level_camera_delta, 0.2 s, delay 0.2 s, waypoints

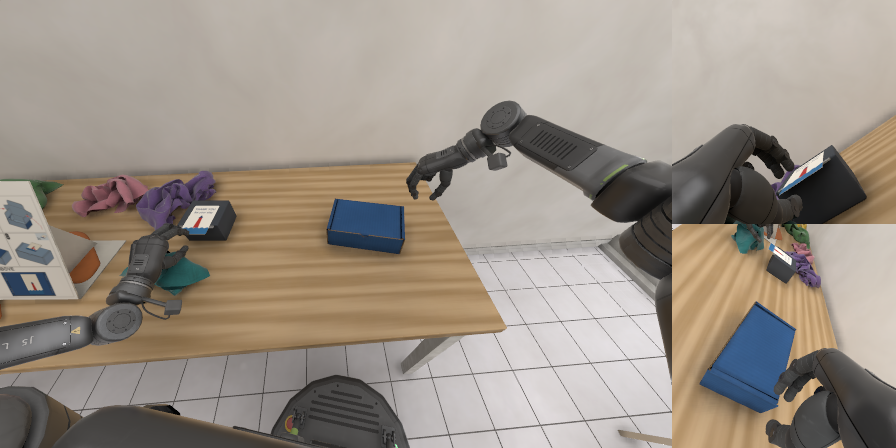R 236 402 466, 0 100 0, -96 0 28, 28, tips 15 25 124, 24 68 125, 6 68 125, -9 41 66, -21 39 59. L -409 470 364, 1 58 81, -1 81 -58, 26, tips 15 -26 125, 24 -67 125, 6 -67 125, -10 -40 66, -21 -39 60. Base. Head 10 45. Camera 1359, -1 74 67, 100 1 0

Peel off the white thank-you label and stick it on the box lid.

R500502502500500500501t500500500i500500500m500500500r500500500l500500500 L502512540501500500496t500496500i500502500m500503500r499500500l500500500 E499500
